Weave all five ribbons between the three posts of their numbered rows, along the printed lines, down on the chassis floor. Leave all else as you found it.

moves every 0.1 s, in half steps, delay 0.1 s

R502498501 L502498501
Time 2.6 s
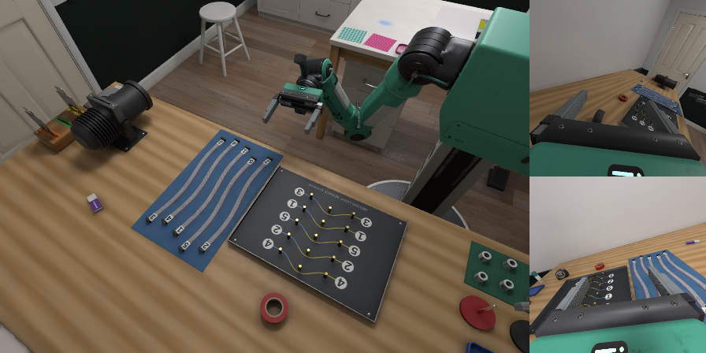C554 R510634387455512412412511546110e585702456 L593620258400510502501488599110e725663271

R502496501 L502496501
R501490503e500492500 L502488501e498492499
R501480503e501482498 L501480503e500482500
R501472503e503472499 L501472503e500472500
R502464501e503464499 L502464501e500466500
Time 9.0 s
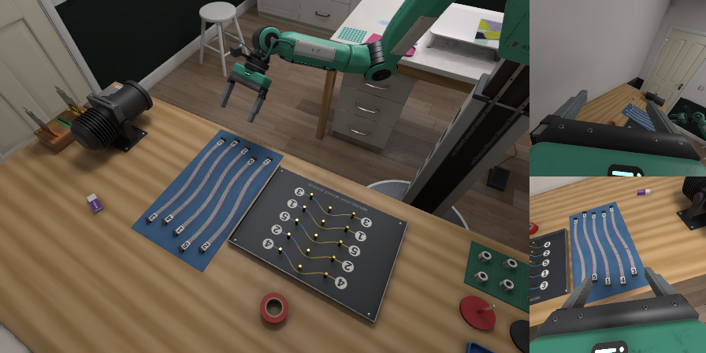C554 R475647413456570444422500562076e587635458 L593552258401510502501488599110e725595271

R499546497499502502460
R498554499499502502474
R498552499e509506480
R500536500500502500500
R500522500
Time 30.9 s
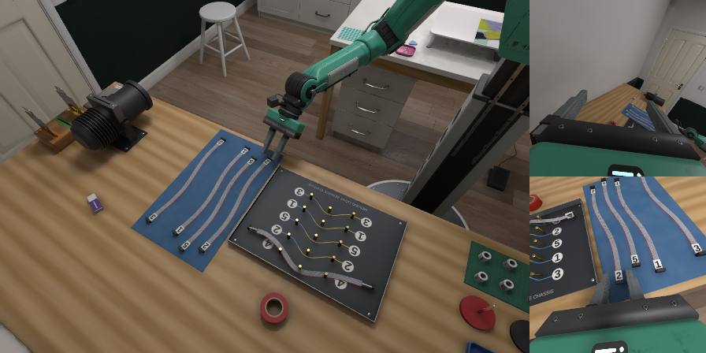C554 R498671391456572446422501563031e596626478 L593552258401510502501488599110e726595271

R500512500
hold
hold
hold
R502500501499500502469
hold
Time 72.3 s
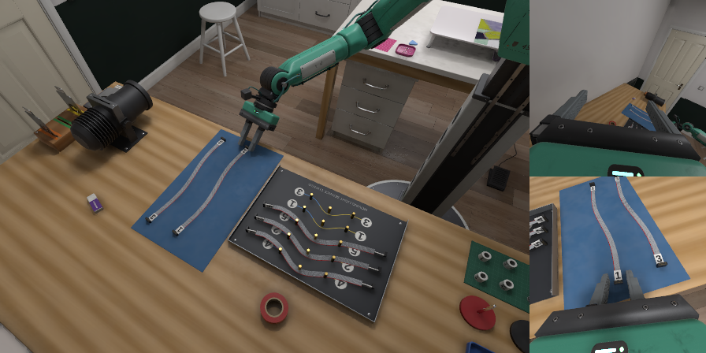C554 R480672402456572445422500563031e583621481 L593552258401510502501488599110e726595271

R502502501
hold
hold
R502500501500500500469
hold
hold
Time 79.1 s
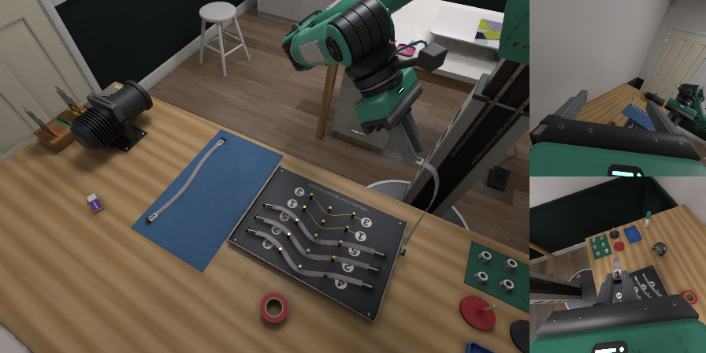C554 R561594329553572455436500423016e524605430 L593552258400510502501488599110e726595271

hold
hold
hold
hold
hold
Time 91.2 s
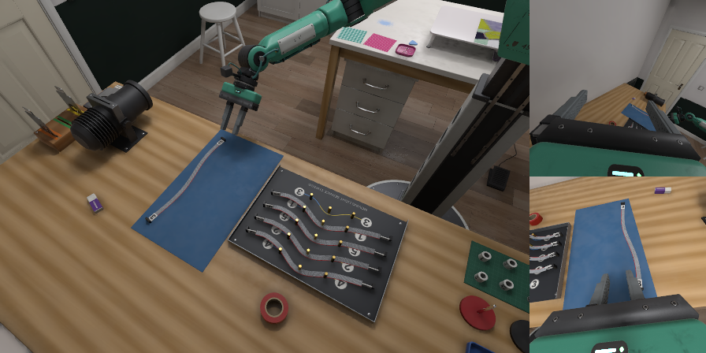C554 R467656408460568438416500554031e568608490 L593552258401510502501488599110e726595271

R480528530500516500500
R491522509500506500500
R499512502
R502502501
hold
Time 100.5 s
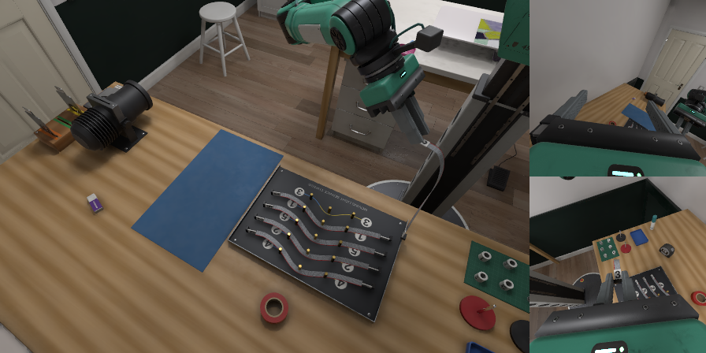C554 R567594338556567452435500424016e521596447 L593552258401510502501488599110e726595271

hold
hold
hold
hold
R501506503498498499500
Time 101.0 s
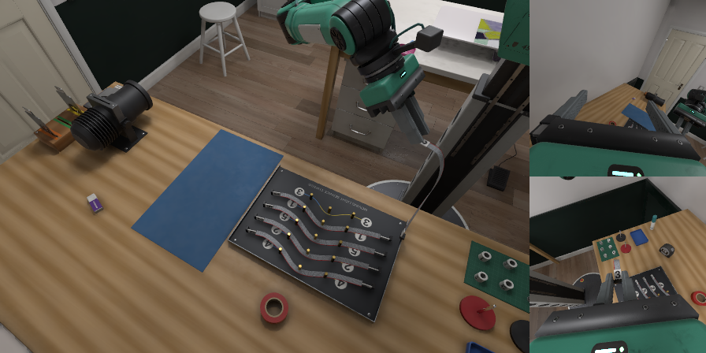C554 R567594338556567452435500424016e521596447 L593552258401510502501488599110e726595271

R500514504499496497500
R497524507497494497500
R491530511495492496500
R483532519496492494500
R473532527497494497500
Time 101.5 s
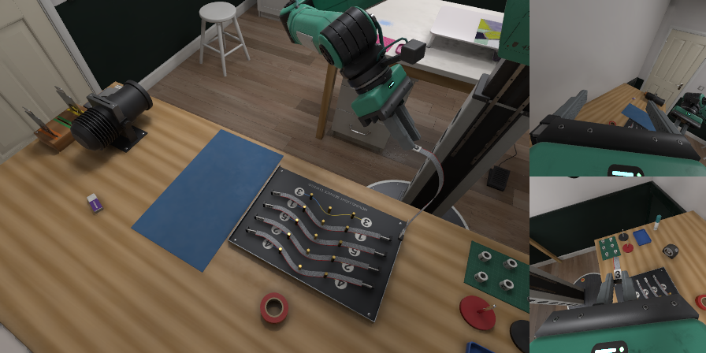C554 R564600340562564454440500420016e524597453 L593552258401510503501488599110e726595271

R459524538498496499500
R447518549e508476550
R440516556502500501500e509470554
R440518556504500502500e508468552
R441524553502502501500
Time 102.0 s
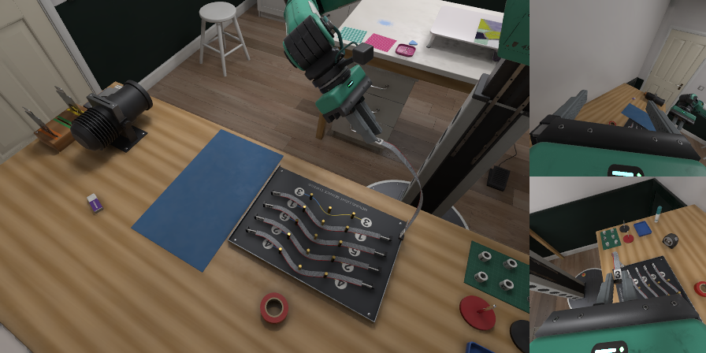C554 R549606353562564454441500419016e526590468 L593552258401510503501488599110e726595271

R448532547
R455542541500502500500
R458548536
R459554532501500503500
R458554530503498503500
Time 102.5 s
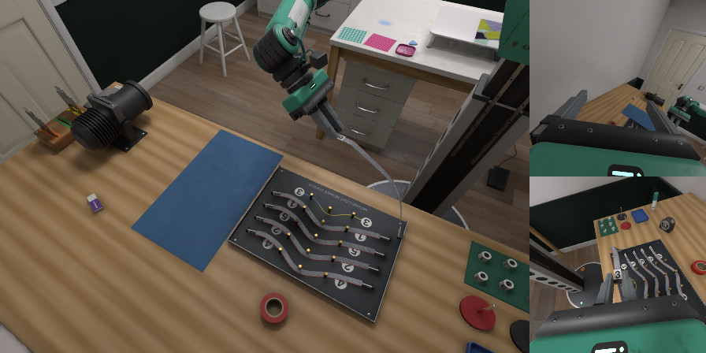C554 R535618363562563453440500420016e531588477 L593552258401510502501488599110e726595271

R459554528506494507500
R458552525507492510500
R461546520507494510500
R464540517506498507500
R473530507
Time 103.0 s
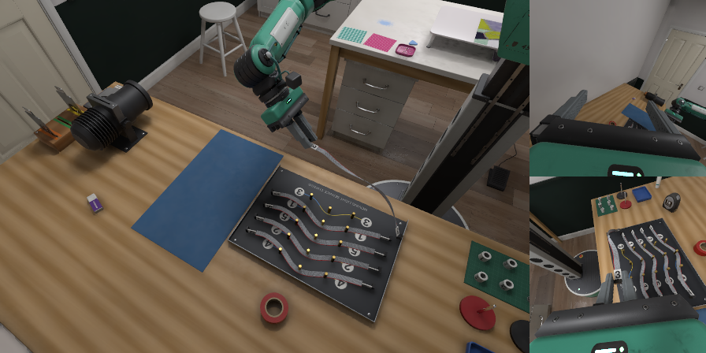C554 R523632369560569459443500417016e530589476 L593552258401510502501488599110e725595271

R477522496501504503500
R480514482500506500500
R477508468498506499500
R476502452500506500500
R472498439
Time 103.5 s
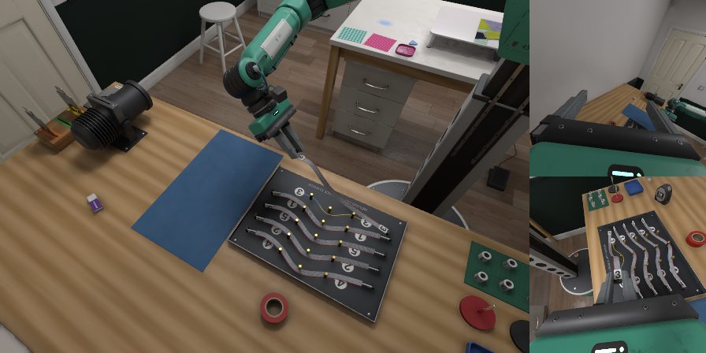C554 R517636364558569457440500420016e529592471 L593552258401510502501488599110e726595271

R472500435499504502500
R473504438
R481512450501500503500
R487520466501496503500
R492534490498494499500
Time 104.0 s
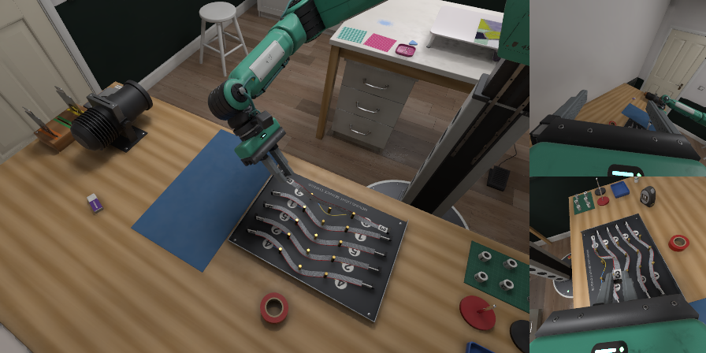C554 R510640347557570457440500420016e525600451 L593552258401510502501488599110e726595271

R500542511496494498500e511522485
R507544529497496497500
R513540543497496497500
R520532553495498496500
R525522557494500493500
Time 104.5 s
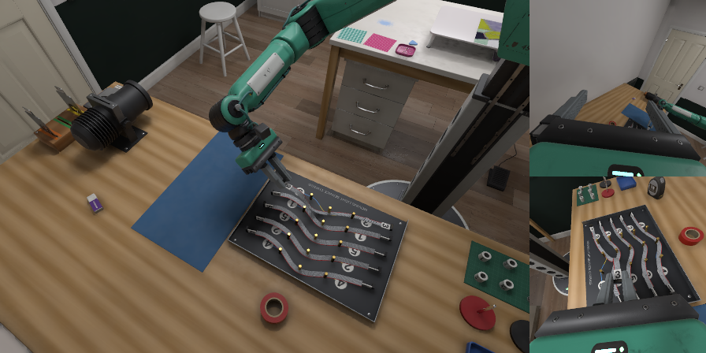C554 R511651355561567457443500418016e529603456 L593552258401510502501488599110e726595271

R527516558496502494500
R526514555496506494500
R525514551497506497500
R524518544500506500500e524498539
R518526534503506503500
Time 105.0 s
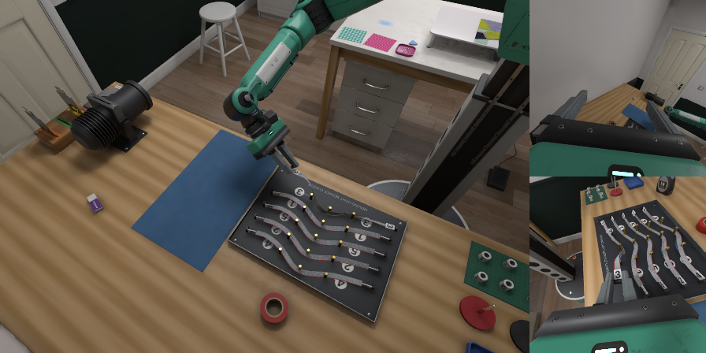C554 R517656370561563453439500421016e535601470 L593552258401510502501488599110e726595271

R514534524505504504500
R508538517505506504500
R504542511505508504500
R499540508504508506500
R495536506503508503500
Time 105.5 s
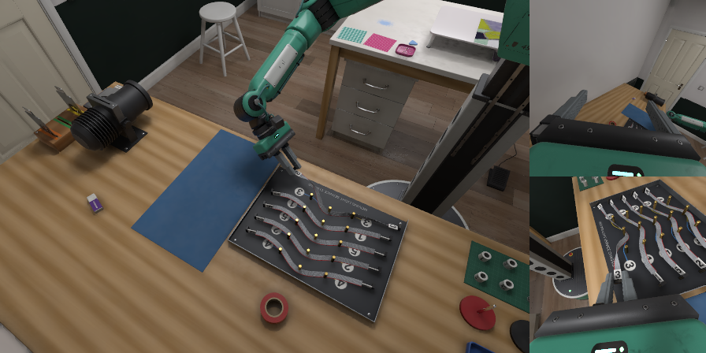C554 R518667374556567452434500424016e539602473 L593552258401510502501488599110e725595271

R493530506
R490524502500502500500
R486512496499498502500
R485502495500492500500
R483498494500486500500
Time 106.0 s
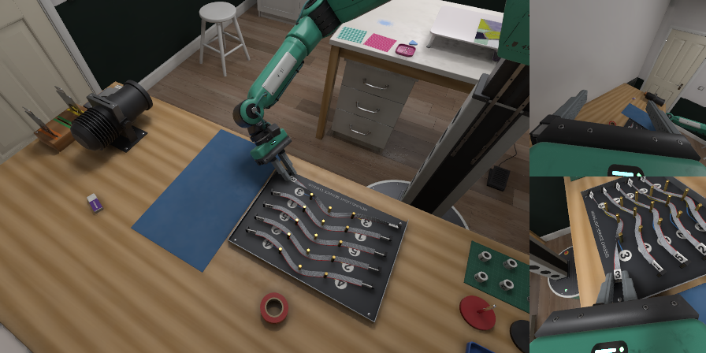C554 R515672374556568452435500424016e539605469 L593552258401510502501488599110e725595271

R483498490500482500500
R482498487501480503500
R482496486501478503500
R487498485500480500500
R489498486500482500500
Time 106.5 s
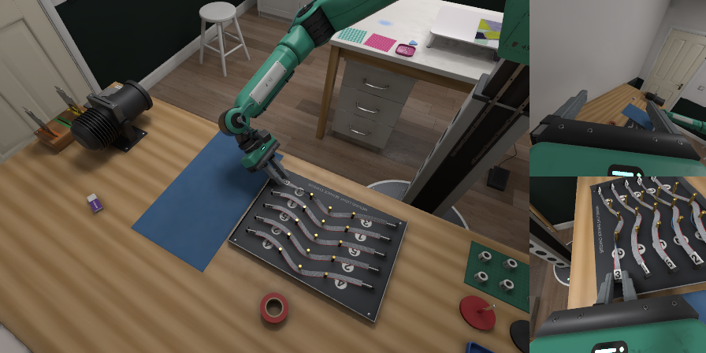C554 R510672370563568462448500415016e534606460 L593552258401510502501488599110e725595271

R492496490500486500500
R494496493500492500500
R499498497500496500500
hold
hold
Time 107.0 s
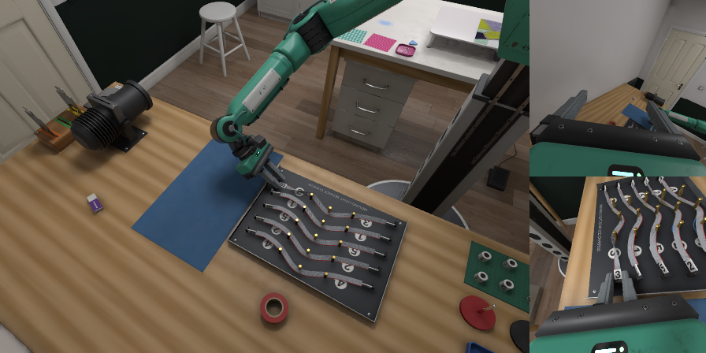C554 R508672368566568468456500410016e531607452 L593552258401510502501488599110e726595271

hold
hold
hold
hold
hold
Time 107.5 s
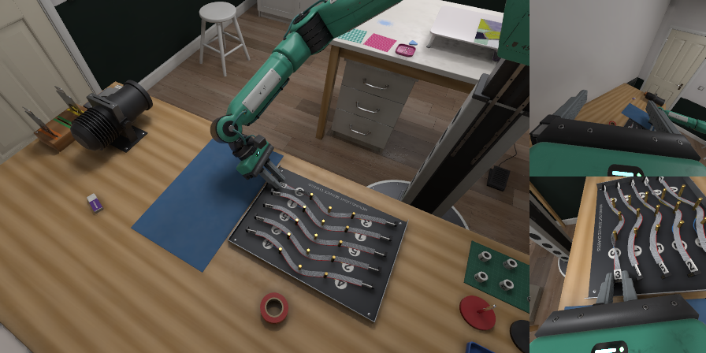C554 R508672368566568468456500410016e531607452 L593552258401510502501488599110e726595271

hold
hold
R502498501500500500511
hold
hold
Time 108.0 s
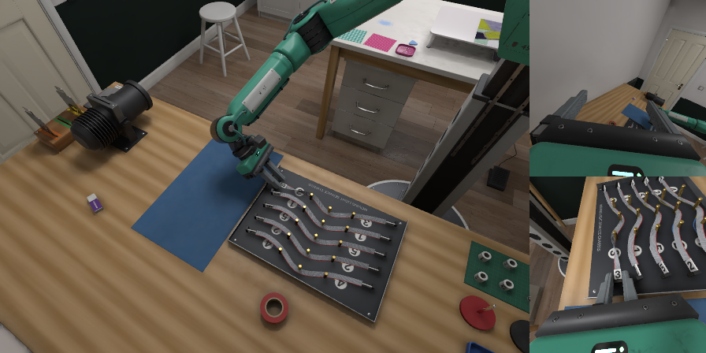C554 R508672368566568467456500410027e531607452 L593552258401510502501488599110e726595271

hold
hold
hold
hold
hold
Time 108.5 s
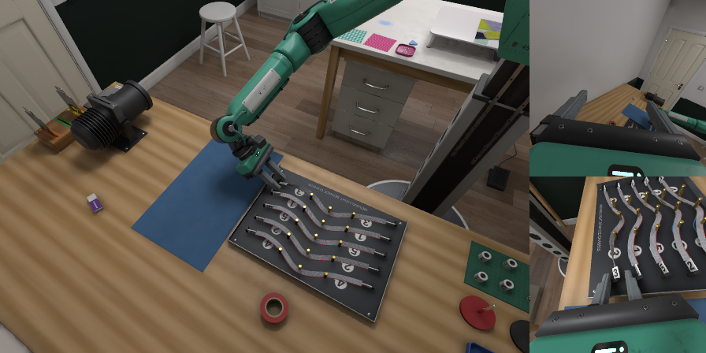C554 R508672368566568468456500410027e531607452 L593552258401510502501488599110e726595271

hold
hold
hold
hold
hold
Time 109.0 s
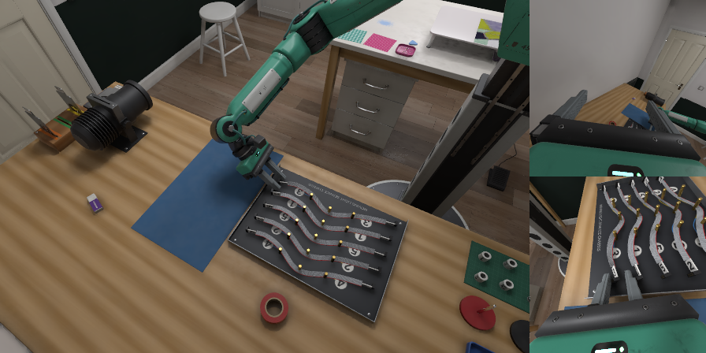C554 R508672368566568468456500410027e531607452 L593552258401510502501488599110e726595271

R502486501499500502508
R505472498
R516458489502502501500
R529454476502502501500
R548466456501504503500
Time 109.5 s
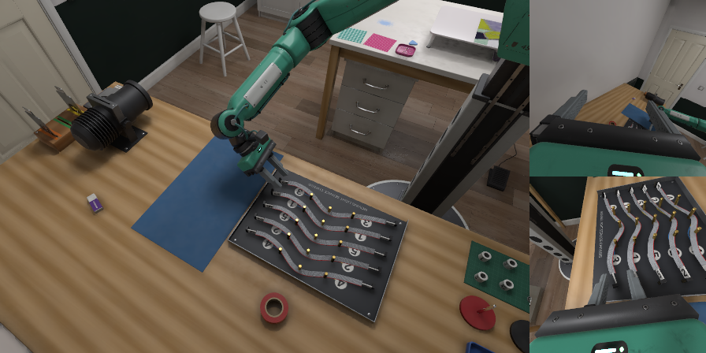C554 R510666366565568467455500411035e530605454 L593552258401510502501488599110e726595271

R565484439502504505500e514520489
R571494433502506505500
R569496434502506505500
R562500440502504505500
R553506449501504503500
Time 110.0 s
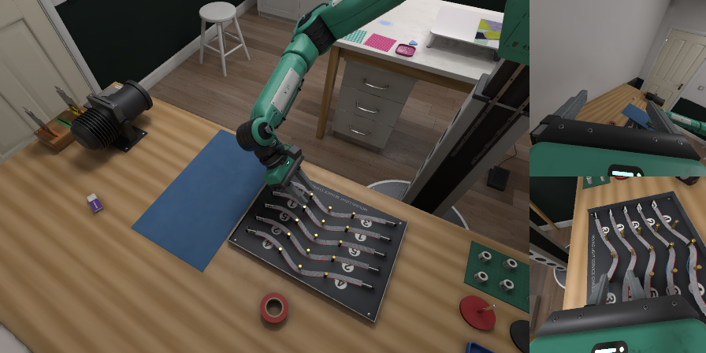C554 R527663350561572466451500413035e533609452 L593552258401510502501488599110e726595271

R534522469501504503500
R516536488
R505536498
R502528501
R501514503
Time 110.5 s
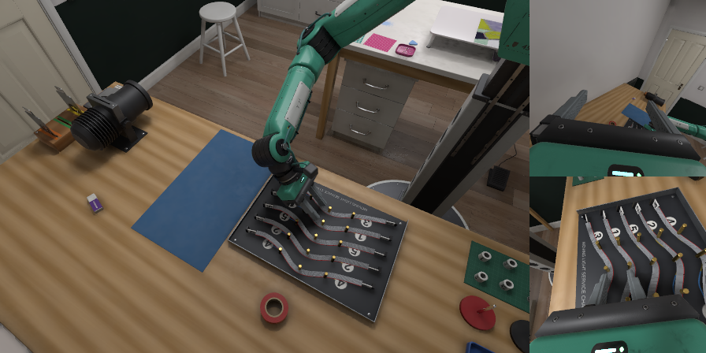C554 R533671344559573466450500414035e536614447 L593552258401510502501488599110e726595271

R502500501
R502486501
R499476497
R487472479e494502475
R475472458
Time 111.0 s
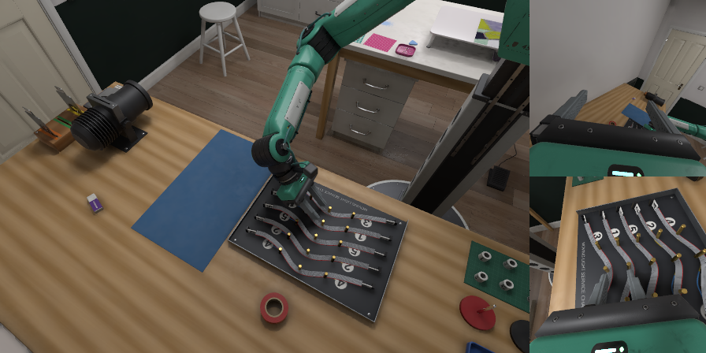C554 R533669343559573466450500414035e536613447 L593552258401510502501488599110e726595271

R465482436
R458496427
R463508435
R476518456
R487524479
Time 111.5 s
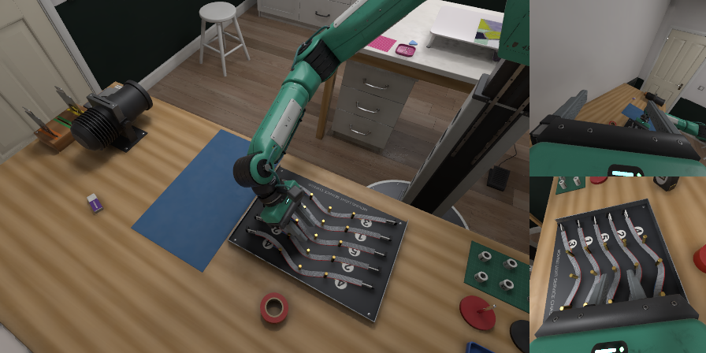C554 R523668326559573466450500414035e533614429 L593553258401510502501488599110e725595271

R498524495
R501514503
R502502501
R500488500
R499476497
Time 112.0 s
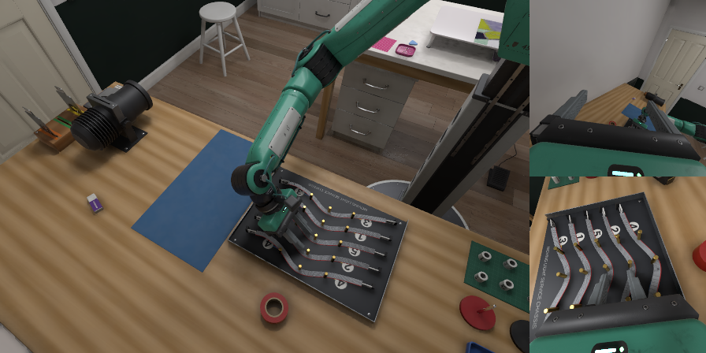C554 R522671325559573466450500414035e533614424 L593552258401510502501488599110e726595271

R488470482
R480472462
R478494457
R480516462
R487524479
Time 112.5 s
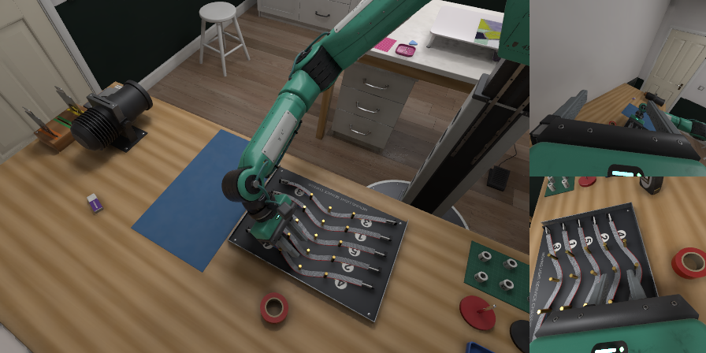C554 R517669316559573466450500414035e531612414 L593553258401510502501488599110e726595271

R498522495
R503512503
R503500503e507504490
R501484503e502502495
R500470500
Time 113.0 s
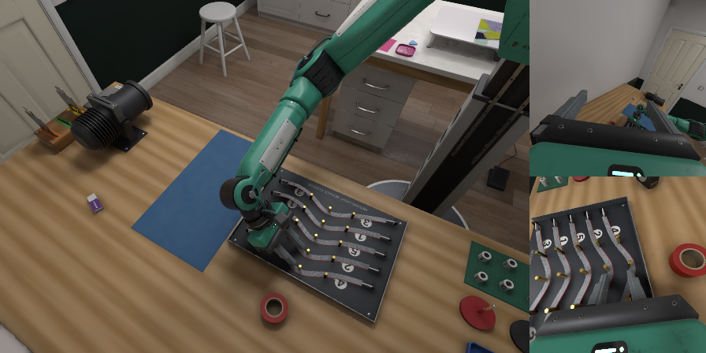C554 R517671315559573465450500414035e532613412 L593552258400510502501488599110e726595271

R495446506
R490426513
R475420526
R463420538
R451424550
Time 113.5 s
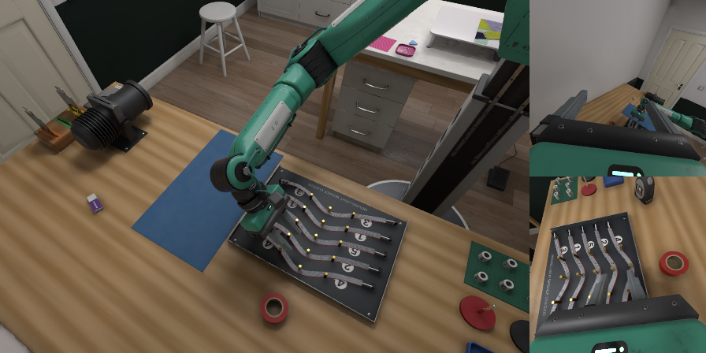C554 R511652320559573465449500414035e526607419 L593552258400510503501488599110e726595271

R447432555
R448438553e478472521
R449442550
R464456536
R481472522
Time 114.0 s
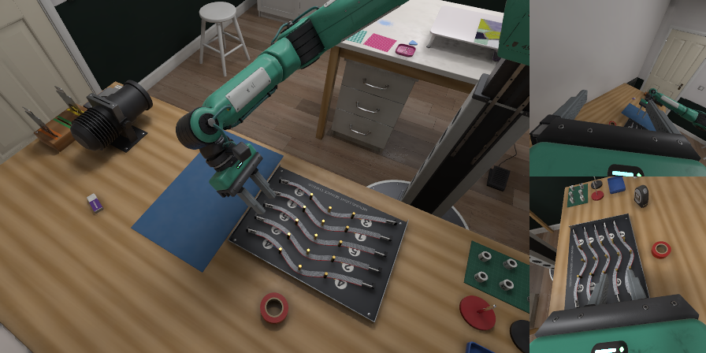C554 R497637333559573465450499414035e520599427 L593552258401510502501488599110e726595271

R493486510
hold
hold
hold
hold
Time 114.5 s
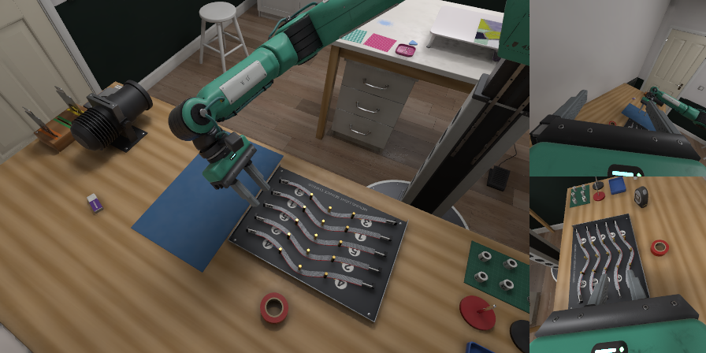C554 R496635334559573466450500414035e519598427 L593552258401510502501488599110e726595271

hold
hold
hold
hold
hold
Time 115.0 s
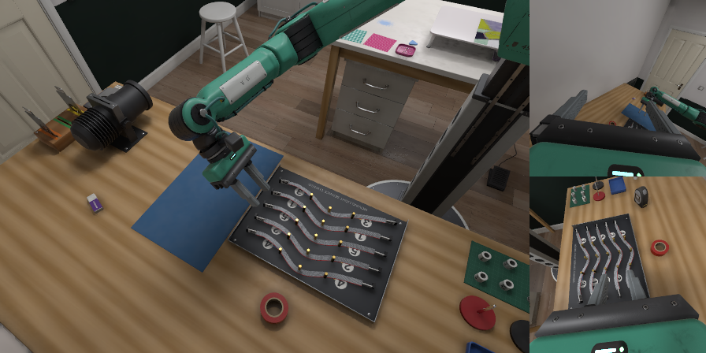C554 R496635334559573466450500414035e519598427 L593552258401510502501488599110e726595271

done
